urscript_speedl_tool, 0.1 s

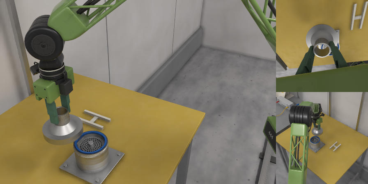R -217 512 641, 0 100 0, 39 0 92, 45. Camera 692, 0 55 83, 100 -1 0

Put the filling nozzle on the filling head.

speedl(in_tool([-0.173, 0.043, 0.019, -0.02, -0.06, -0.47]), a=5)
rq_move(167)
